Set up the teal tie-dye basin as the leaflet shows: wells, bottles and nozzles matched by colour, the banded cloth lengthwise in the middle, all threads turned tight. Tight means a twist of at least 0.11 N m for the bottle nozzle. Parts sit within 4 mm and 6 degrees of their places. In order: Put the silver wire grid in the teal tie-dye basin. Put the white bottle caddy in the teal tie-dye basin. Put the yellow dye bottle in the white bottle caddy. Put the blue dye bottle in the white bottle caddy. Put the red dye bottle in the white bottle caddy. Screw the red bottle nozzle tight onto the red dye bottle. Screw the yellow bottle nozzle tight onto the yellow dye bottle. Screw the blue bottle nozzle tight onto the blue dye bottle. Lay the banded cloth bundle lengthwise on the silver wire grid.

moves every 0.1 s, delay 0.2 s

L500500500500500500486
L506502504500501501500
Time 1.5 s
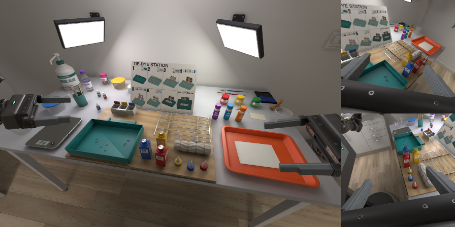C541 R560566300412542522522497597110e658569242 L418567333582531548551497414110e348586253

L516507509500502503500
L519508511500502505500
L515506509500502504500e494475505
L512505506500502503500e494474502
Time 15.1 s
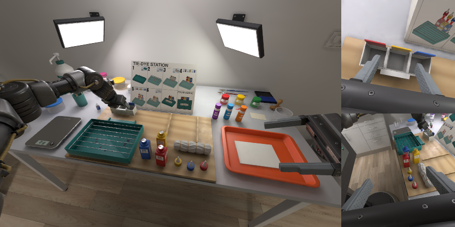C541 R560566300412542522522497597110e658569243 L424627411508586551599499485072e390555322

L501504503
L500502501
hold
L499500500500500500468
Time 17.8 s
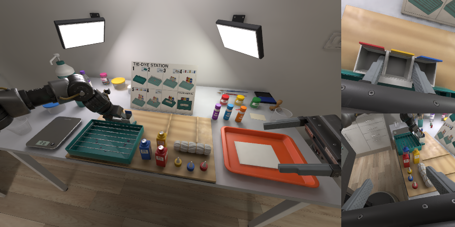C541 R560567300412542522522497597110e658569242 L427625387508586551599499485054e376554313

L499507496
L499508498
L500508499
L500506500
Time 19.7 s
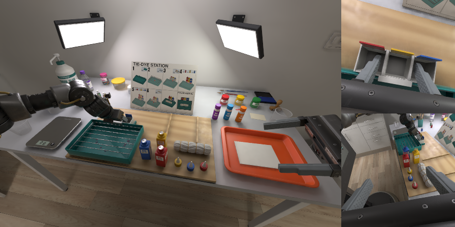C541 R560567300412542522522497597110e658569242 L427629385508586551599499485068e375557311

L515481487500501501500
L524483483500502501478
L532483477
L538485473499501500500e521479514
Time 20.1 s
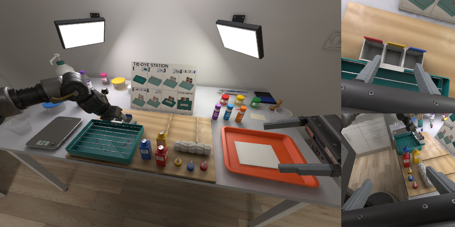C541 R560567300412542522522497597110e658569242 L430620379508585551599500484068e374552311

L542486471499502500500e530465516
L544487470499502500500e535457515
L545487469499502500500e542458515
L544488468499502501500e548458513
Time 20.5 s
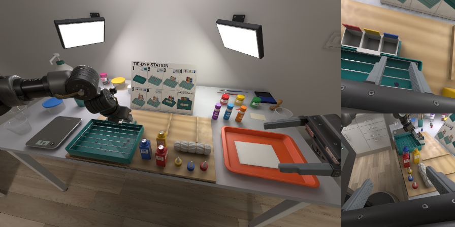C541 R560566300412542522522497597110e658569243 L446613369510586551598500482046e383542317

L544489468499502501500e552462511
L545488469499502500500e556461506
L545488469499502500500e556467503
L544488470499502500500e555473500
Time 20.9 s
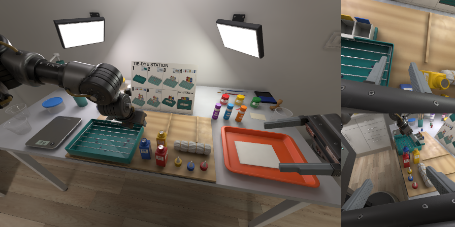C541 R560566300412542522522497597110e658569243 L466607355511586550598500479046e403524323

L536491475e547477496
L527493481500501500500e539476491
L514497489e522484493
hold
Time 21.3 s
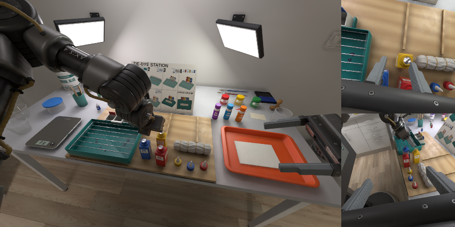C541 R560566300412542522522497597110e658569243 L484602343511586549597500477046e426511323

L500500500
hold
L500501501
L501507505
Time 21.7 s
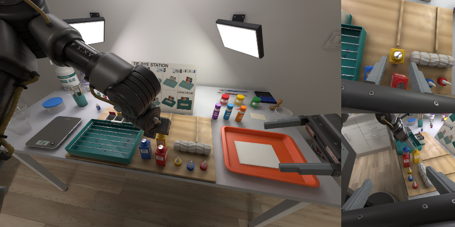C541 R560566300412542522522497597110e658569243 L488601340512586549597500476046e432507321

L502514510499500500500
L502518512
L501518511
L501513507
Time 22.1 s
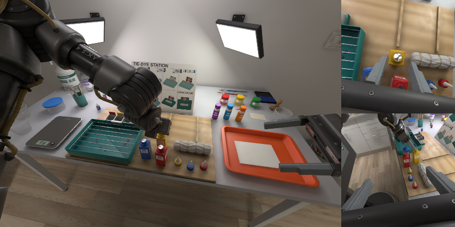C541 R560566300412542522522496597110e658569243 L488604343512587549597500476046e432510323

L501508504
L501505503
L501503502
hold
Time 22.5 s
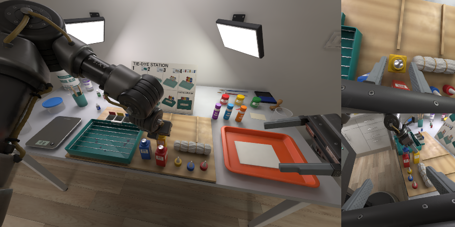C541 R560566300412542522522497597110e658569243 L489610346512587548597500476046e432516326

L500500500
L500500500500500500463
hold
hold
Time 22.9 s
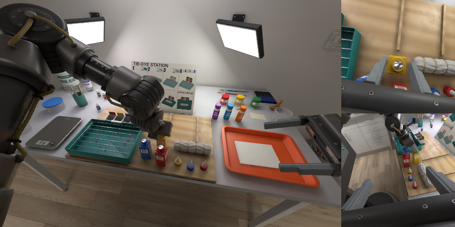C541 R560566300412542522522497597110e658569243 L489611347512587548597500476046e432517326

hold
hold
hold
hold
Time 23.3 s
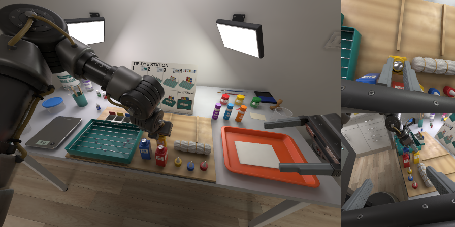C541 R560566300412542522522497597110e658569243 L489611347512587548597500476020e432517326

hold
L500493500
L499487500
L497481501
L494478503
L489479507
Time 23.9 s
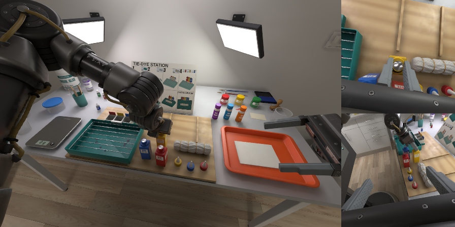C541 R560566300412542522522497597110e658569243 L489608347512587548597500476020e432515325

L483483510e476490492
L477485515e469493492
L472488518e463498492
L466490522e458504492
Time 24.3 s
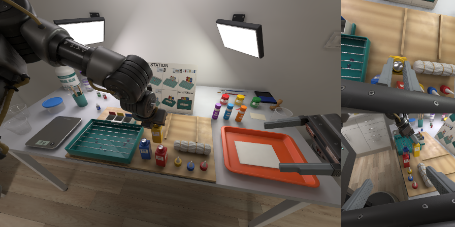C541 R560566300412542522522497597110e658569243 L483599350512587548597500476020e424510322

L461493524e455507491
L458495526e455510489
L455496529501501500500e456512487
L454497529e459513486
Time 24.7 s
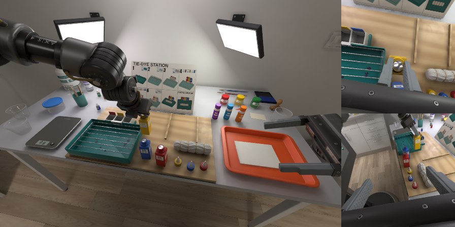C541 R560566300412542522522497597110e658569242 L468596360512587548597500476020e407511318

L455497528e464512486
L454498529e469513487
L456498529500500500500e474512488
L458500527e479511490
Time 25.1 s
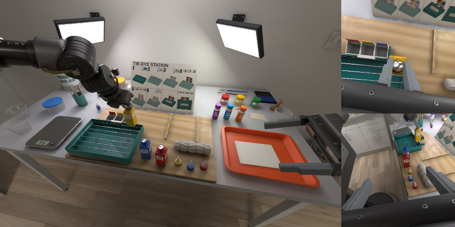C541 R560566300412542522522497597110e658569243 L448594372513587548597500475020e389516312

L462502524e483510492
L471505518
L481507512
L491505505
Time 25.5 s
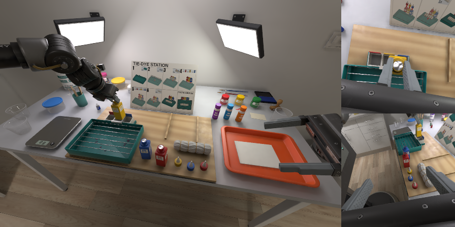C541 R560566300412542522522497597110e658569243 L430595383513587548597500474020e379521307

hold
hold
hold
hold
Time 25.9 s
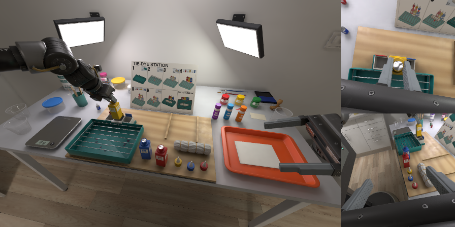C541 R560566300412542522522497597110e658569243 L426597385513587548597500475020e377523307

L502504501
L503509502
L502512502499501500500
L500514501
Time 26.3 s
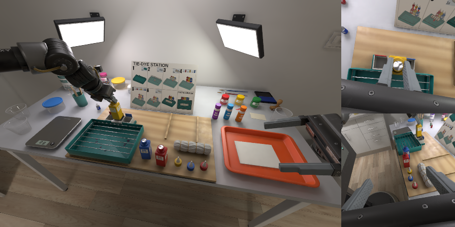C541 R560566300412542522522497597110e658569243 L427598385513587548597500475020e378524307

L499517500500500500500
L500519500
L500516500
L500511500
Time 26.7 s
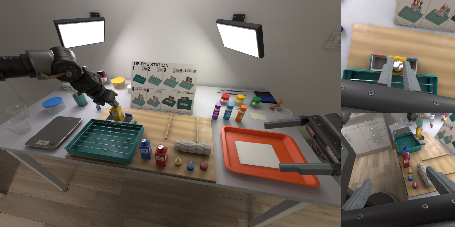C541 R560566300412542522522497597110e658569243 L427604386513587548597500474020e378527309

L500507499
L500504499
hold
hold
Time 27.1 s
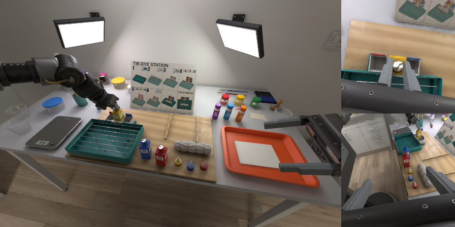C541 R560566300412542522522497597110e658569243 L427609386513587548597500474020e378530310

L500500500
hold
L500500500500500500517
hold
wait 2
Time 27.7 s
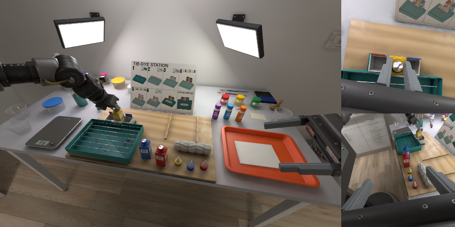C541 R560566300412542522522497597110e658569243 L427609386513587548597500474030e378530310

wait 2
L499494496
L500488492
L506487486500499500500
L513491480499496500500e504488499
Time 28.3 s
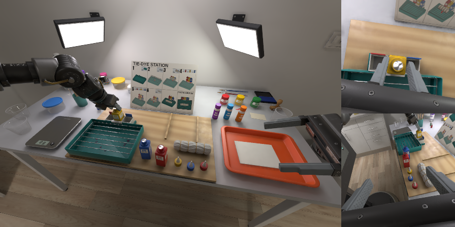C541 R560566300412542522522497597110e658569242 L427609385513587548597500474037e377530309

L523495471499490500500e514484505
L531496463498485500509e525481511
L536496459498483500500e537479516
L537496458498482500500e547476518
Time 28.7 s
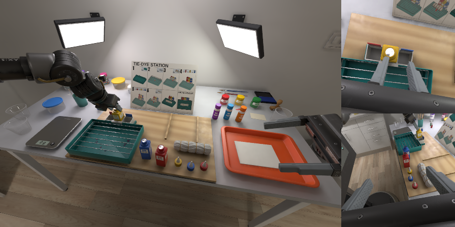C541 R560566300412542522522497597110e658569243 L433605376510587548598499481037e379525309

L537497459498482501500
L536497459499482501500e564473515
L536498459500481500500e574466508
L536497459500481500500e580466500
